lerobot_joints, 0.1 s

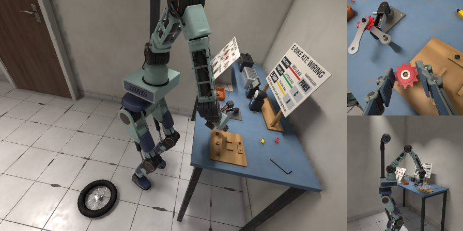R joints 39 37 12 118 47 48 37, 447 -28 75, 17 64 -75, 97 -26 0, 44. Torso joints 380. Base. Camera 494 -709 662, -31 68 -66, 86 50 11
{"j1.pos": 39.4, "j2.pos": 37.0, "j3.pos": 11.9, "j4.pos": 117.9, "j5.pos": 46.7, "j6.pos": 48.2, "j7.pos": 37.0, "grip.pos": 32, "t1.pos": 380.2, "forward.pos": 0.0, "left.pos": 0.0, "turn_left.pos": 0.0}

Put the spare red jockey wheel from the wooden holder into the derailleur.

{"j1.pos": 38.6, "j2.pos": 32.4, "j3.pos": 12.5, "j4.pos": 120.5, "j5.pos": 48.3, "j6.pos": 48.4, "j7.pos": 39.7, "grip.pos": 28, "t1.pos": 380.2, "forward.pos": -0.1, "left.pos": 0.1, "turn_left.pos": 0.0}
